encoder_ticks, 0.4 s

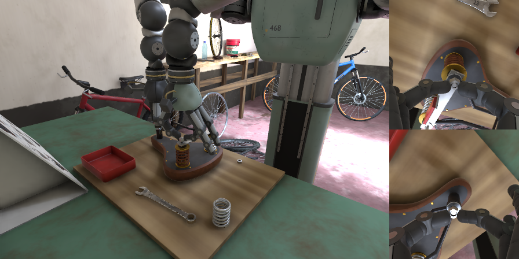R joints 109 50 -126 118 -66 1 -71, 455 -270 94, 1 0 -100, -70 -71 -1, 7, tips 0 -13 129, 23 77 145, 0 11 131, -23 78 145. L joints 101 -9 -113 73 -69 18 -80, 524 -102 121, -1 -2 -100, 30 -96 1, 7, tips 0 13 128, 23 -85 142, 0 -11 131, -23 -84 142. Torso joints 763. Base. Camera 891 248 368, -70 -59 -40, -65 76 0
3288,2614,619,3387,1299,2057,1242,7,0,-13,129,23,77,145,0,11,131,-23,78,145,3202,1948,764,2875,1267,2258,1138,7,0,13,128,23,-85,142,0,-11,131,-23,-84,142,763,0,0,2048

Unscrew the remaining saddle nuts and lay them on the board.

3287,2613,618,3386,1300,2056,1242,0,0,-7,125,23,77,145,0,0,125,-23,77,145,3184,1951,794,2864,1234,2233,1406,0,0,9,125,23,-85,141,0,-1,125,-23,-79,144,763,0,0,2048
